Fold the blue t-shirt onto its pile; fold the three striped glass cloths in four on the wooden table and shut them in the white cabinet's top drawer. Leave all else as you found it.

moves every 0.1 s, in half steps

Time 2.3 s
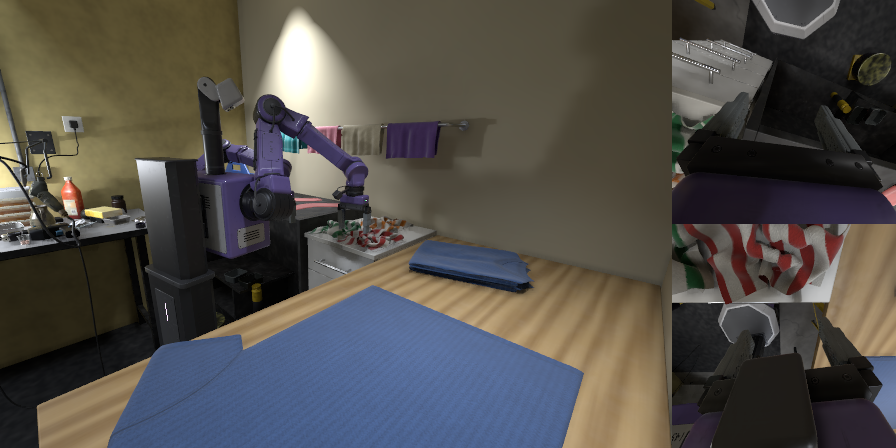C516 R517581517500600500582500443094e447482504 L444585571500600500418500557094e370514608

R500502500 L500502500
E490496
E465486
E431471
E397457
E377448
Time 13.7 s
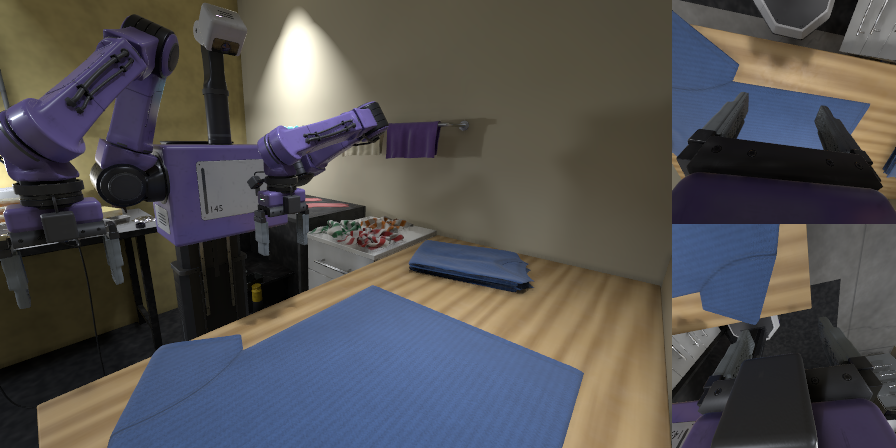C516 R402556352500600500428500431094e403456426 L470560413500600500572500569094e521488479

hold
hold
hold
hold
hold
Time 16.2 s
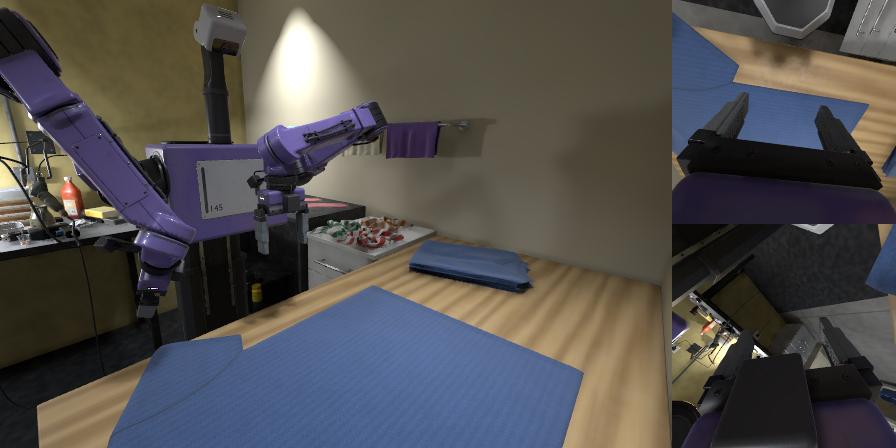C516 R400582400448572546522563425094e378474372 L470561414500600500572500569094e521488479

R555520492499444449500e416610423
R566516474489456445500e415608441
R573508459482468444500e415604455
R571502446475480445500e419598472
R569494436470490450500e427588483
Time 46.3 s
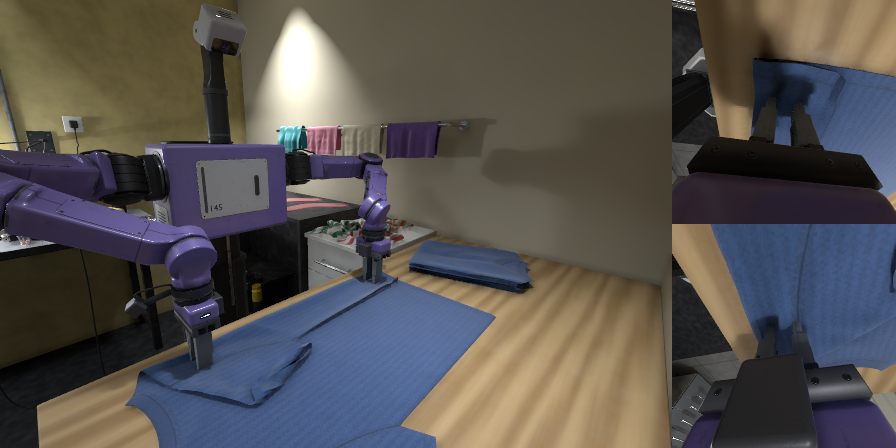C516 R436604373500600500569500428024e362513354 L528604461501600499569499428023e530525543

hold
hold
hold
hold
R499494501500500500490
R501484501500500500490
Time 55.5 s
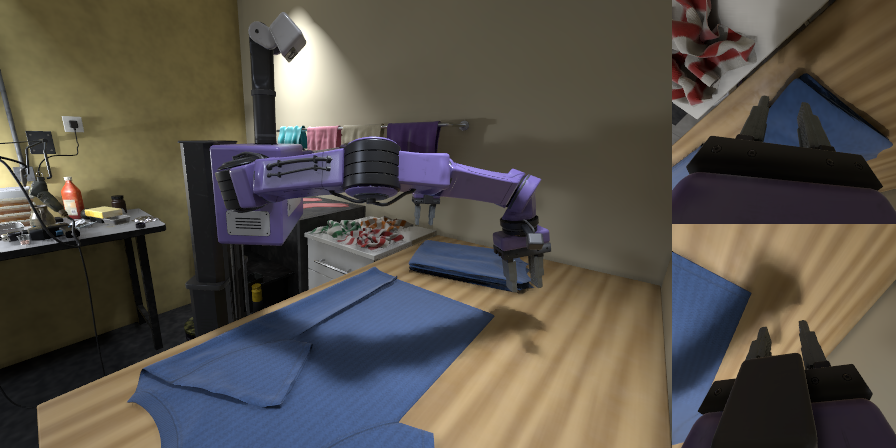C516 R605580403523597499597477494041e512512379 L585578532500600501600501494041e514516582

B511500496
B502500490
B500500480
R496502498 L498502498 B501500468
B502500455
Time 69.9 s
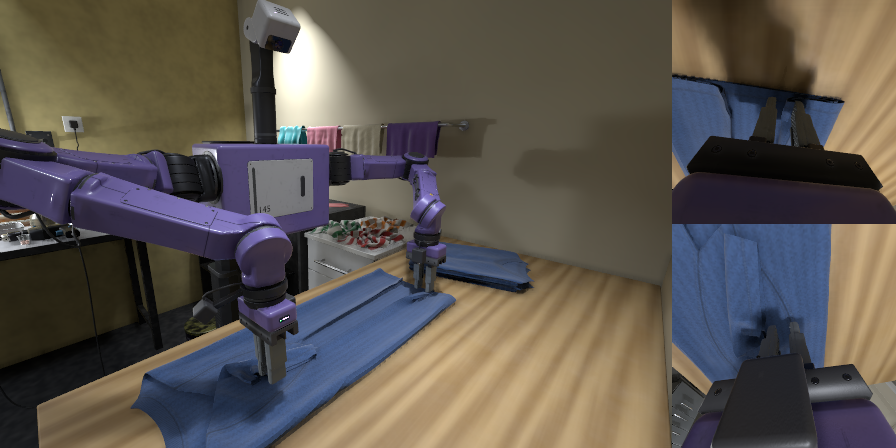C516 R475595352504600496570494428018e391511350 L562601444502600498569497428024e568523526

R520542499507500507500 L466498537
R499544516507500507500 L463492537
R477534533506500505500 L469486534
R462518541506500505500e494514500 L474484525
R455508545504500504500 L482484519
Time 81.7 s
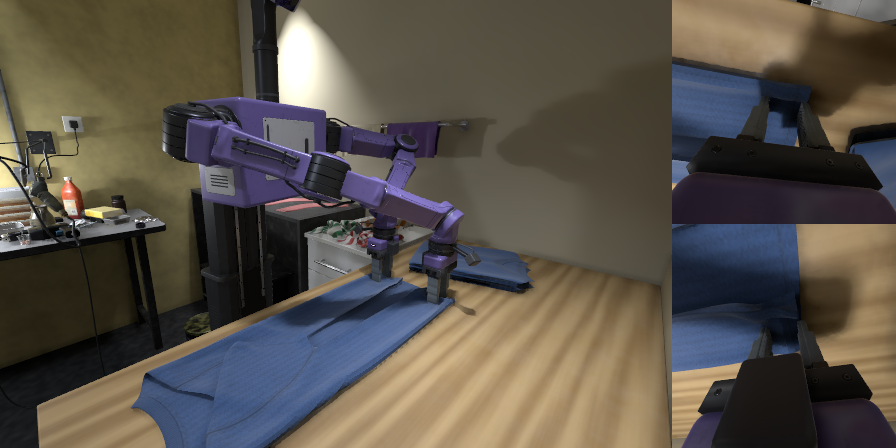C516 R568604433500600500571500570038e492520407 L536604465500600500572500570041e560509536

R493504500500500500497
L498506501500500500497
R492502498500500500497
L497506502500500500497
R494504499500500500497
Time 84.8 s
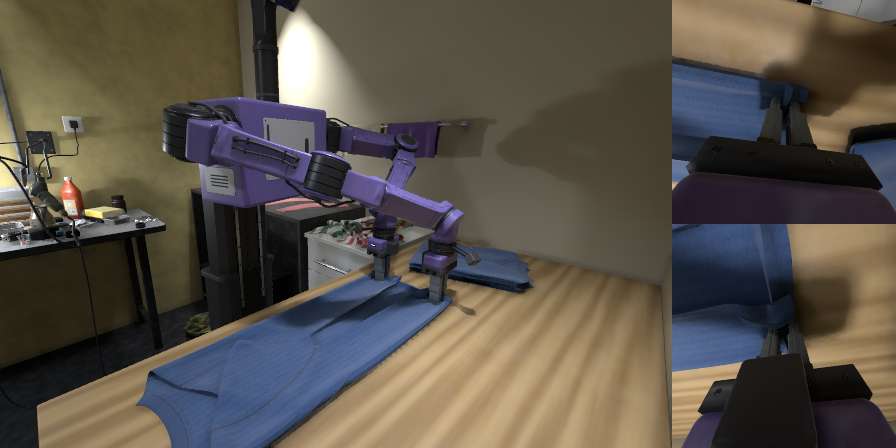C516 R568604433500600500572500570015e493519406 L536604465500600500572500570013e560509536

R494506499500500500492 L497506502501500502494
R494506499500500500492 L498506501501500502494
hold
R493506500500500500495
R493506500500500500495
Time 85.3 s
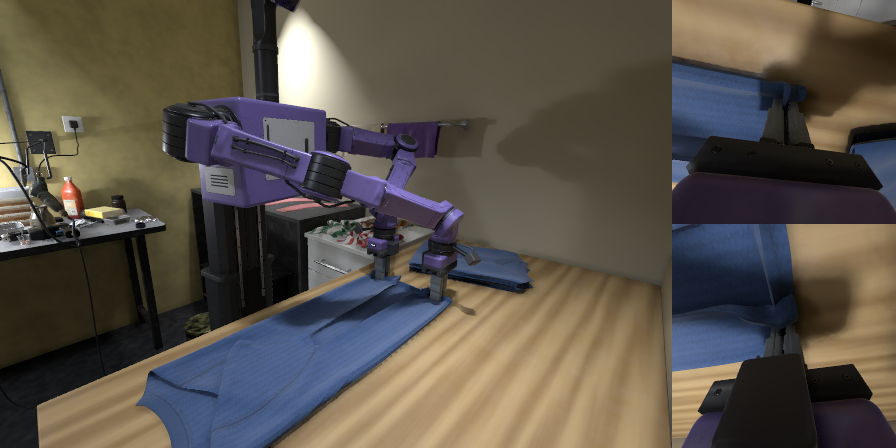C516 R568604433501600500572500570007e493519406 L536604465500600500572500570009e560508536

R494504499
R496494501 L499496503
R497482502502500499500 L501484504
R501464504505500497500e499492479 L502466506
R502446506507500493500 L505450508
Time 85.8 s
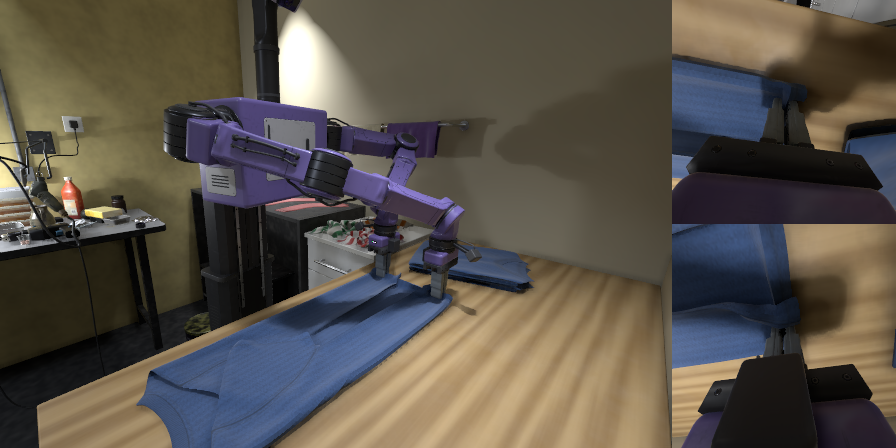C516 R569600433501600501572498570007e493518404 L537600466499600500572500570009e560507537

R503436508509500492500 L505440508
R504434509508500490500 L508436512e493472526
R508434512509500492500 L509438513e491476527
R510436515509500492500 L511438514e490478533
R511438517509500492500 L514440517
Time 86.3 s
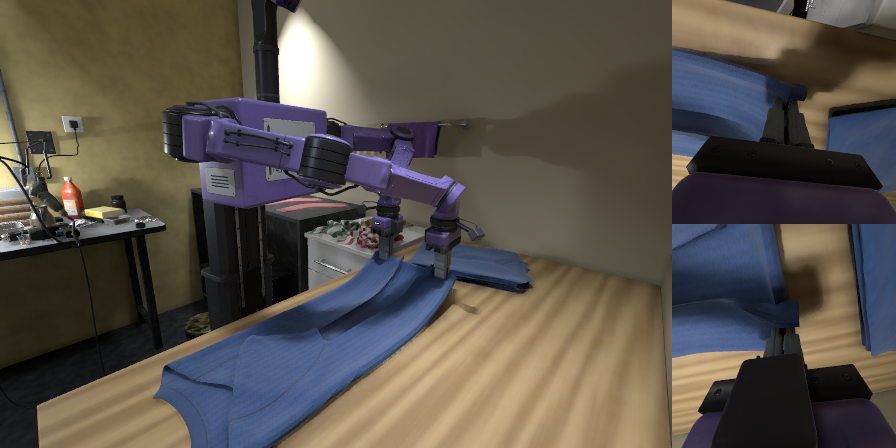C516 R571587435508599507571489569007e492511395 L539587468499600500572501570009e557501544

R511438517509500492500 L515440516
R514438517508500490500 L515440519
R514442517509500492500 L515444519
R514452517507500493500 L514452517
R510464515506500494500 L511464514
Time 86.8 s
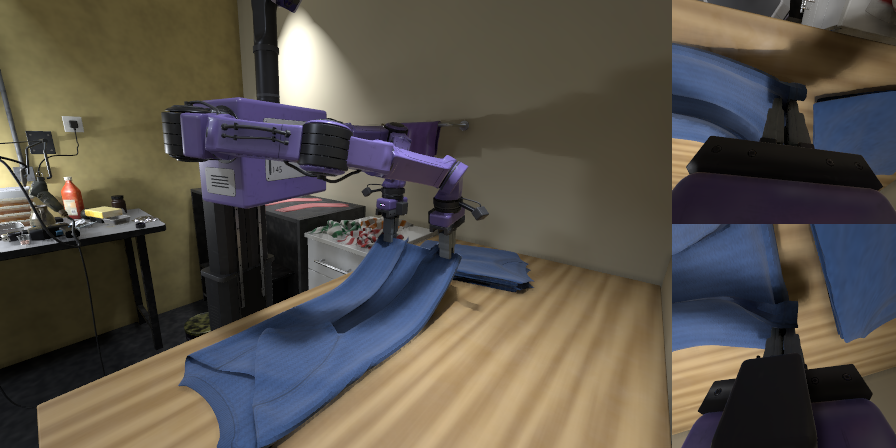C516 R574574439514598513570481568007e493505393 L542575471500600500572501570009e554497552

R504478509504500495500 L507480507
hold
hold
hold
hold
hold
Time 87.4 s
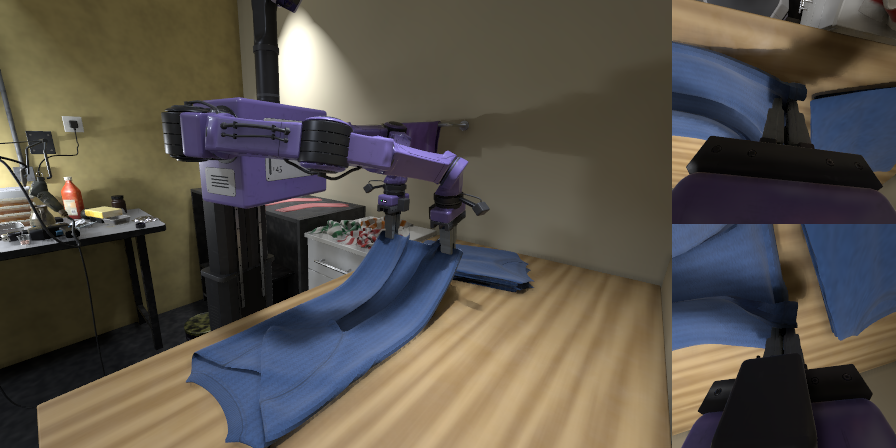C516 R575572439515598515570479568007e493504392 L543573472499600500572500570009e553496554

hold
hold
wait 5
R501488504e500510512 L502488506
R504472507502500499500 L505472508498500501500
R509450513504500495500 L511450514497500502500
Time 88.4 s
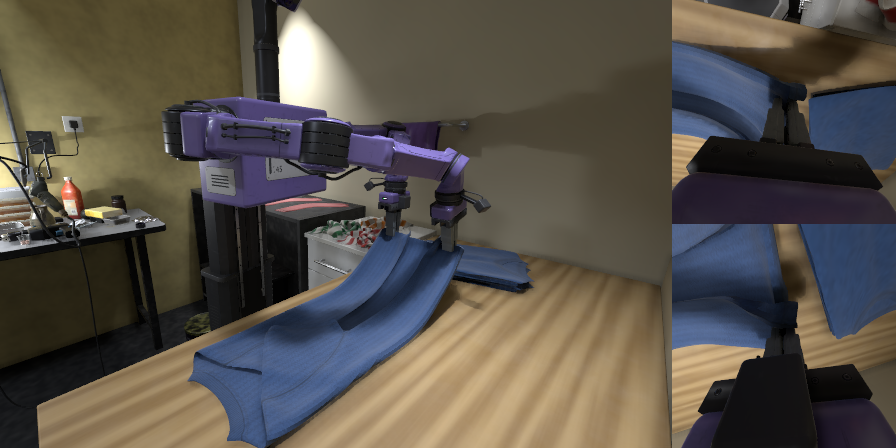C516 R576570440515598515570479568007e493504393 L544570472499600500572501570009e552495555

R511436517506500494500 L512436518495500503500
R512424518506500494500 L513426520495500503500
R511420517506500494500 L514422517496500505500
R511418517506500494500e502474513 L513420516
R509418513506500494500e503476512 L511420514498500504500
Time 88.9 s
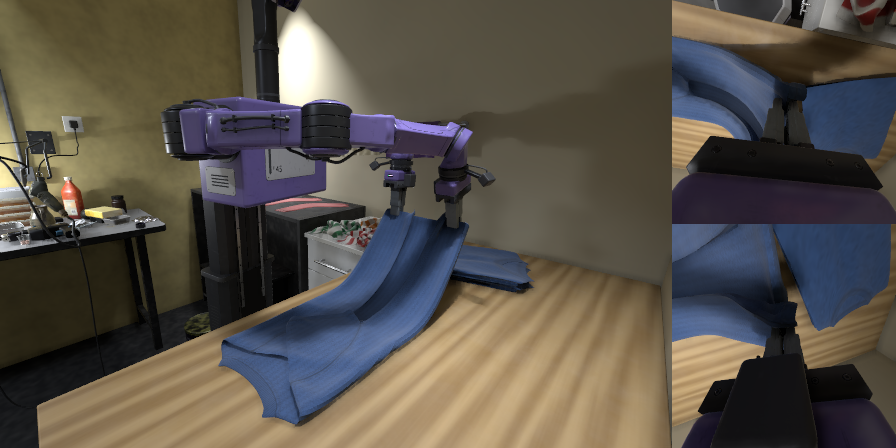C516 R579554443520596519569473567007e493497393 L547554476496600496571505570009e546493563

R508420512506500494500e503478512 L510420512496500505500
R505418511506500494500e502476511 L509418511496500505500
R504418509507500493500 L507418510496500505500
R503418508507500493500 L504418509496500505500
R502416506507500493500 L503418508496500505500
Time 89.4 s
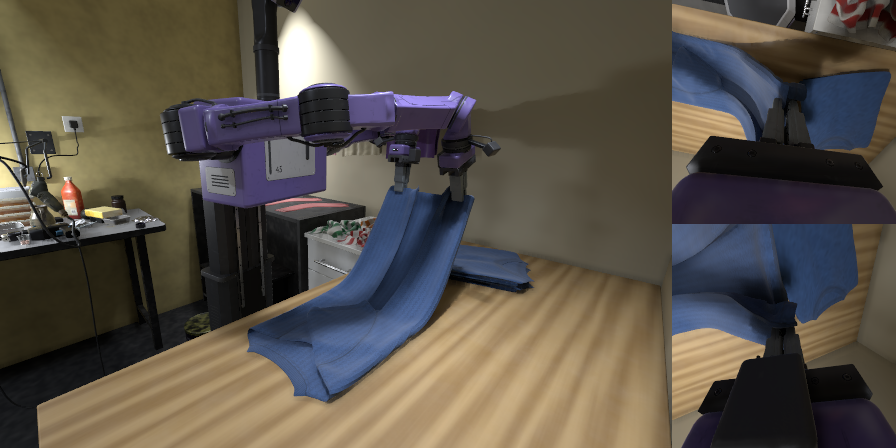C516 R581538445523594523568467566007e492490393 L549538478493600493571510569009e543491566

R502420506506500494500 L503420505496500505500
R501430504506500494500 L501432504496500505500
R499448506 L501448504
R497468502 L499470503
hold
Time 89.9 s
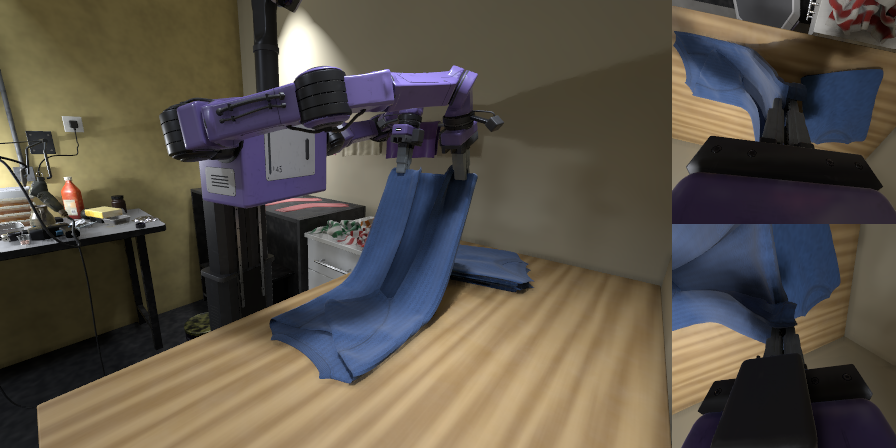C516 R582524446527593526567463565007e491484394 L550524479491599490571514569009e542488567

hold
L497500502
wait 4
R494500502
hold
hold
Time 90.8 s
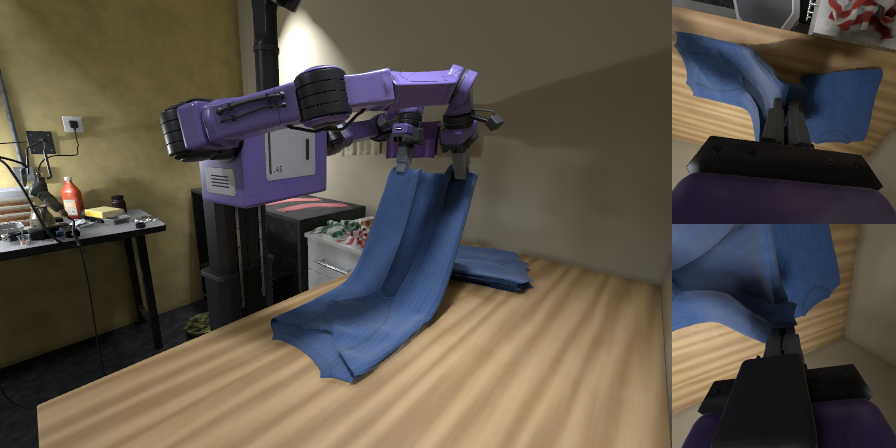C516 R581524446527593526567463565007e491484394 L550524479491599491571513569009e542488566

hold
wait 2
R487502492e498514489 L488502493
R476504482 L478502481e521492474
R461506466 L461506466502500499500e530482462
R451508453 L451508453
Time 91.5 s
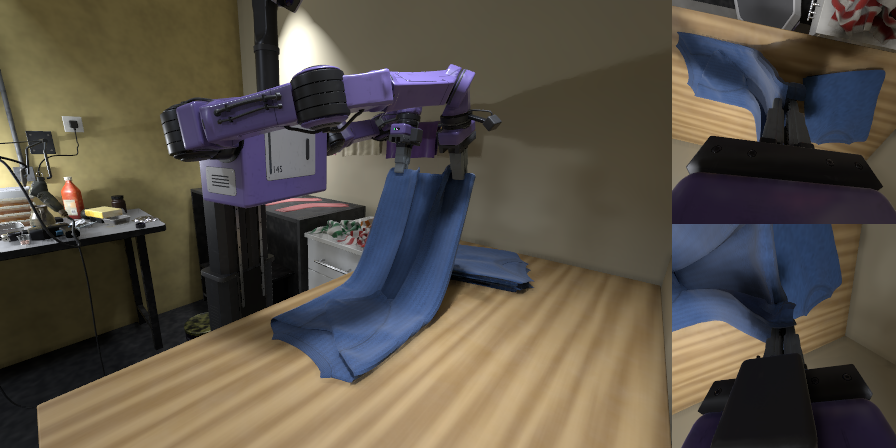C516 R579524444527593526567463565007e490484389 L548524476491599491571513569009e544487564

R444512446 L445512448503500498500
R442514444 L444514446502500496500
R442518447e463514431 L442518447504502495500
R443522449498500501500e465516439 L444520451506500494500
R444526451498500504500e464518445 L445524452507500493500
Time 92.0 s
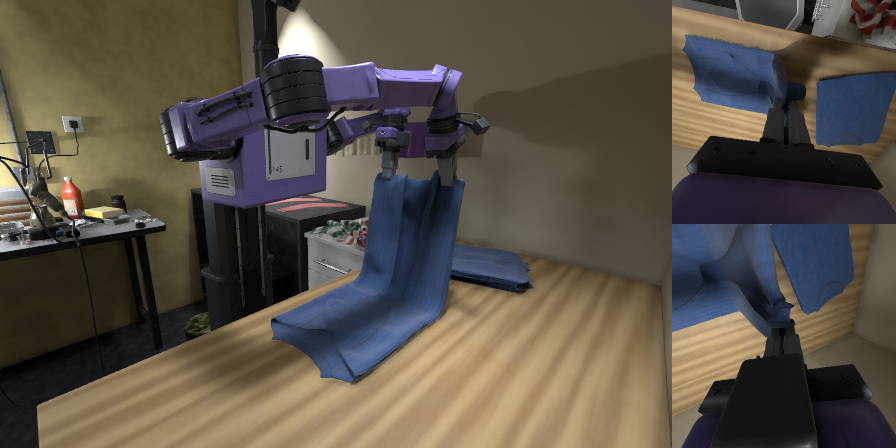C516 R569527433527593526566462564007e482485373 L537527466493600494571509569009e551479552

R446530449e465518449 L445528452506500491500
R447534451498500504500e465518454 L445534452506500491500
R447536451496498505500e464522456 L448536453506500491500
R449540454 L449540454
R449544454496500505500 L450542456
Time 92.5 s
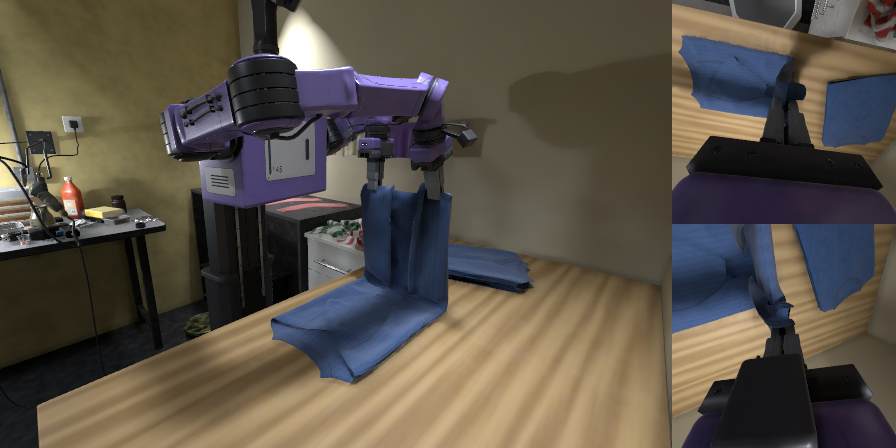C516 R558533423525594524567465565007e473488362 L527533455499600499572501570009e555472533

R450548456 L451546458500500500500
R451548458497500502500 L453548457e515512416
R454550458497500502500 L454550458
R455554460e468534473 L454552458
R457556459498500504500e466534474 L457554459
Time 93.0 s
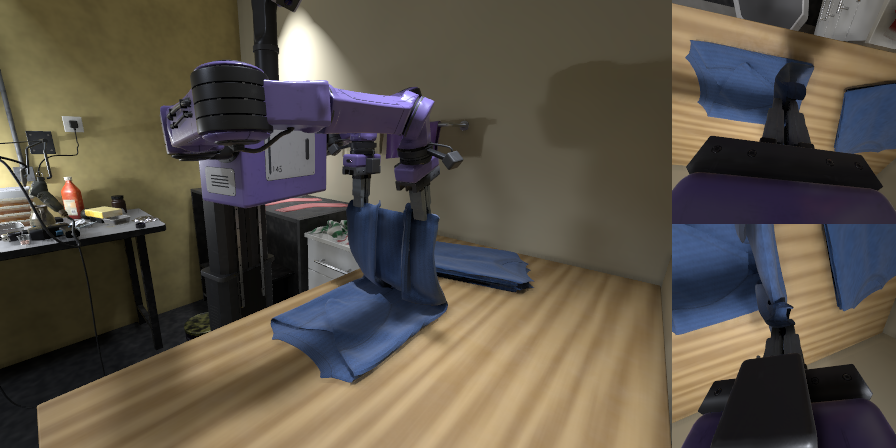C516 R547544413524595522568468566007e464492354 L516544445500600501572500570009e558472516

R455556460498500504500e469536477 L458556461
R455554460496500505500 L458556461
R456554462 L458556461
R456556462495500503500 L455556460
R456556462 L458556461e492538429
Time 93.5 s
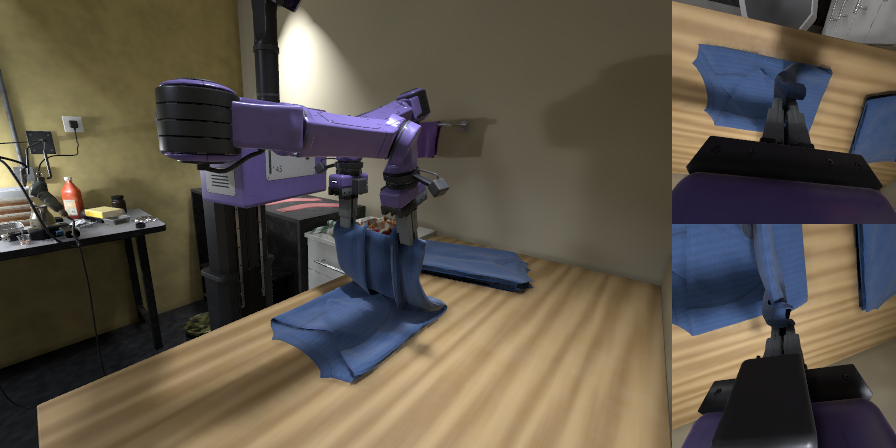C516 R539555404521596520569471566007e455497348 L507556437500600500572500570009e557475499

R456556462496500505500 L458556461e489540431
R458556461496500505500 L458556461e488544434
R458556461 L458556461e481540434
R458558461495500503500 L459558462e482542440
R456558462 L459558462e479544442
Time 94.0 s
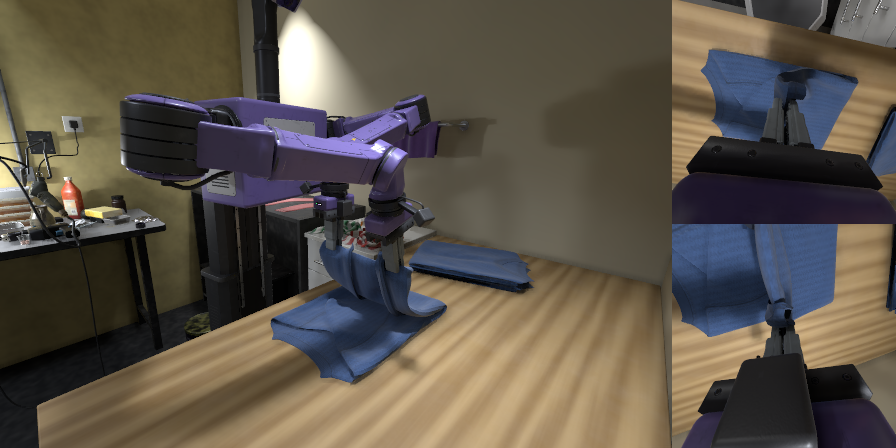C516 R530567395518597518569474567007e446502345 L498568428500600501572500570009e553482484

R457558463495500503500 L459558462e480548446
R458560465496500505500 L460558464
R460558464496500505500 L460560464
R460560464496500505500e471528495 L462560463
R460560464495500503500 L460560464
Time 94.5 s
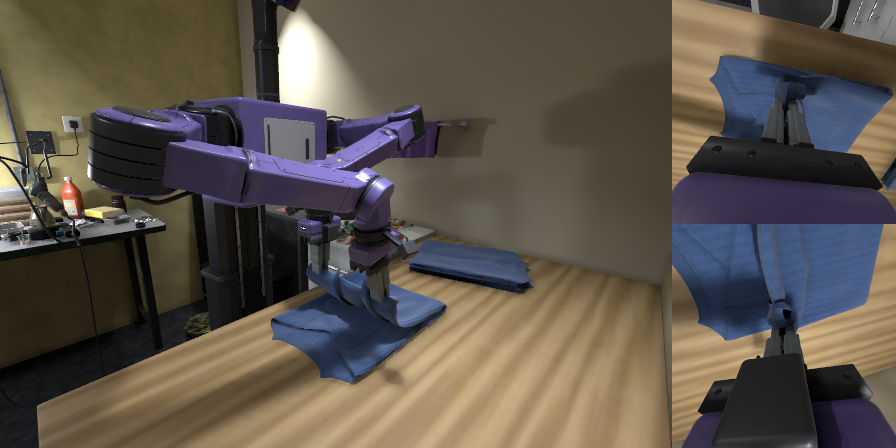C516 R522580387516598515570478568007e439506343 L490580420500600500572500570009e546491471

R460562464495500503500 L461560466
R461560466495500503500 L461560466e468552461
R461562466496500505500e491512501 L463562465e465556465
R461560466e481520500 L464560466e463556469
R466550470 L467550471e470544476
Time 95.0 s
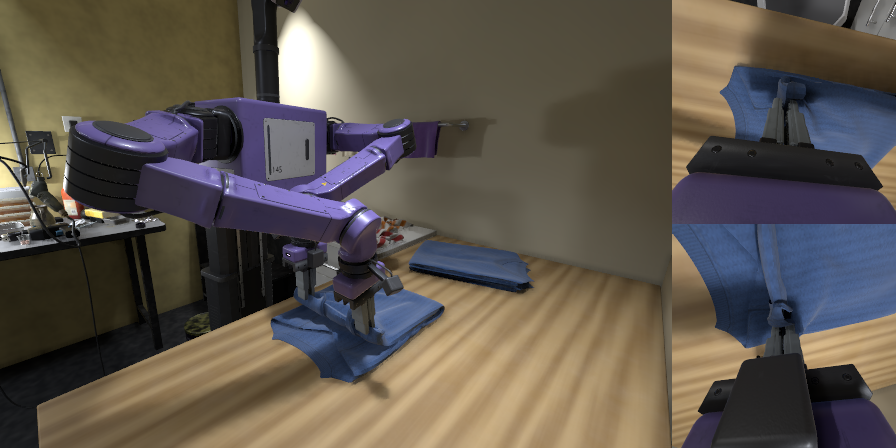C516 R514591381513598513570482569007e433510342 L483591413500600500572500570009e538501462

R473540477 L474540479e474538481
R484522486 L482522488
hold
R496504501
L498502501
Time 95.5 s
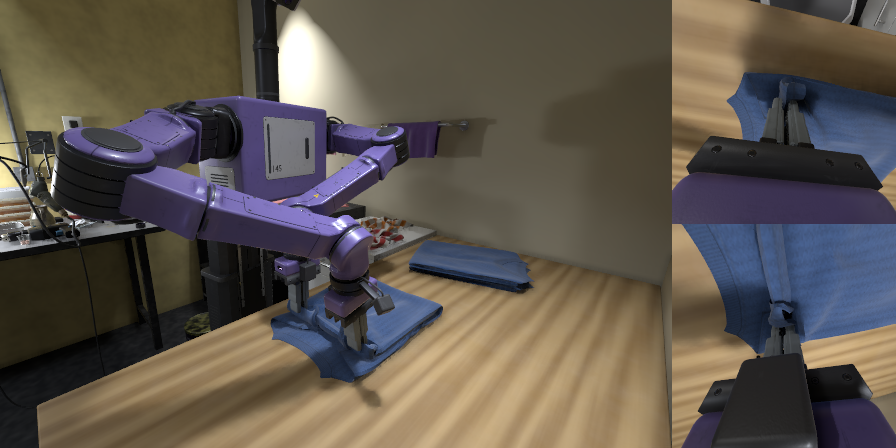C516 R511598377513598512571482569007e429512342 L479598409500600500572500570009e534505459

hold
hold
hold
R498500501
R501500502
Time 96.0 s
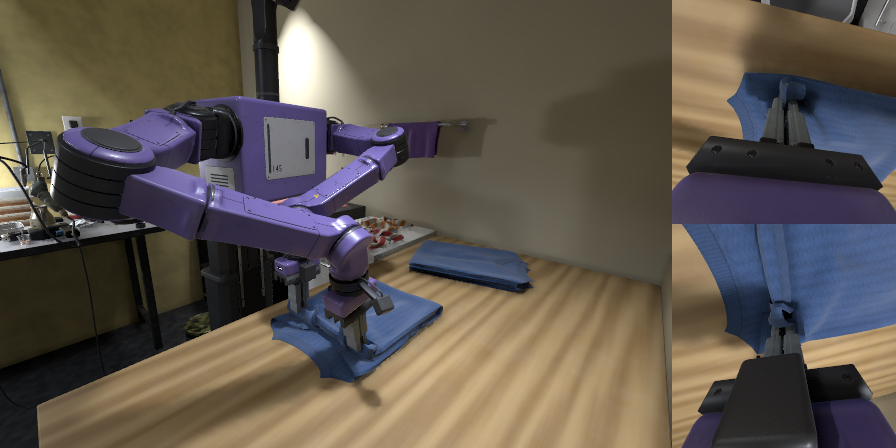C516 R510598377513598512571482569007e429512342 L479598409500600500572500570009e534505459

R501498502
hold
hold
hold
R498502501500500500521 L498500501500500500519
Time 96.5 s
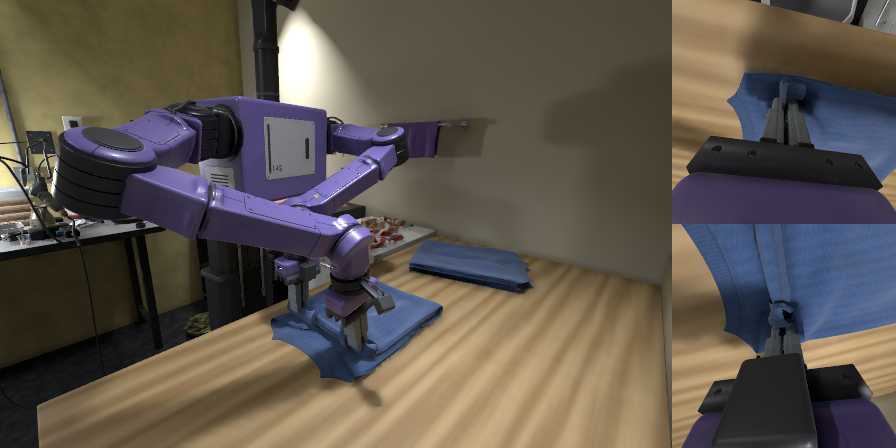C516 R511597377513598512571482569007e429512342 L479598409500600500572500570009e534505459

hold
hold
L499502503
hold
hold
R498502501498500501500 L498502501
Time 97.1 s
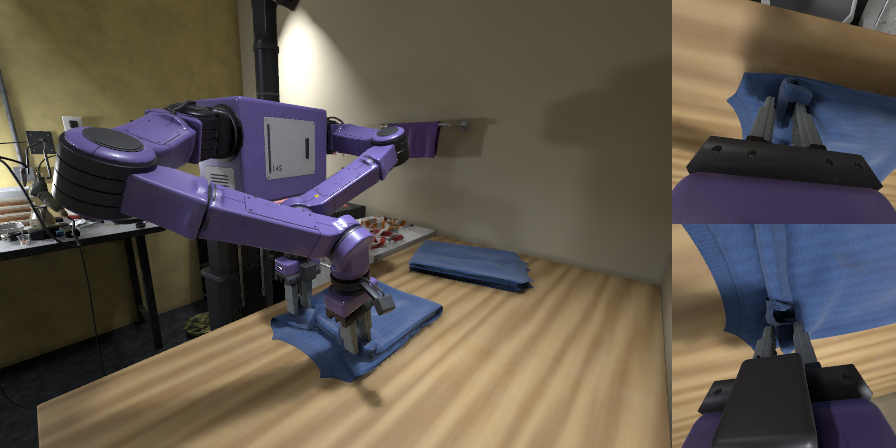C516 R511597376512598512571482569028e429512342 L479598409500600500572500570028e534505459

R493504497495500503500 L492504495498500501500
R486506490491500508500 L485508488495500503500
R473508477487500513500 L473510477489500509500
R462508467485500514500 L463510469485500514500
R455506460487500513500e492498498 L458506461481500519500e503536508
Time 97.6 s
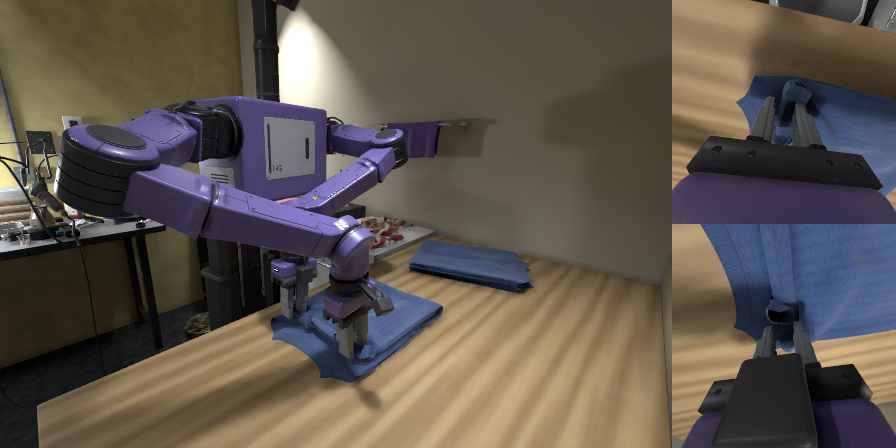C516 R508598373506600506571491569028e430511342 L475599406496600496571506570028e533507459

R455502460488500510500e482498498 L455500460480500520500e507536510
R460490464491500508500 L460490464481500519500
R467478471494500506500 L467478471484500515500
R478462481496500505500 L478464481
R485454491 L486452490
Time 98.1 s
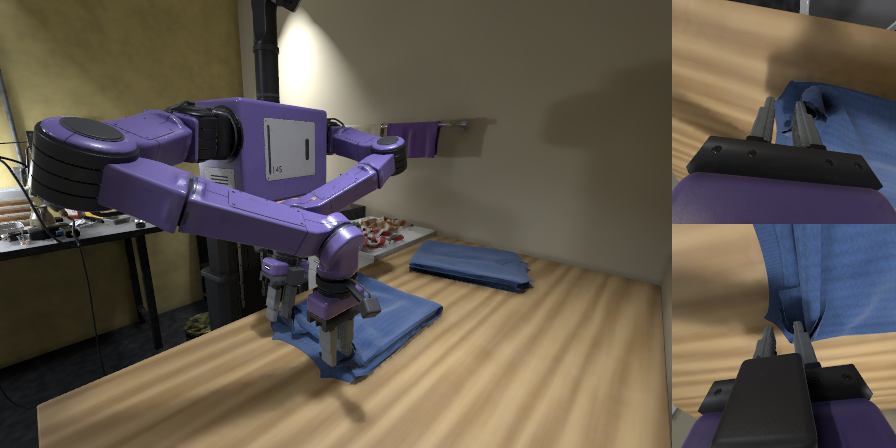C516 R500596366501600500572499570028e424509341 L468596399483597484570523568028e534511460

R493446497 L493444497500500500500e509476503
R498446504 L501444504503500498500
R508448512 L508448512506500494500
R519452521 L518454520507500493500
R527458528e538492499 L525460527509500492500
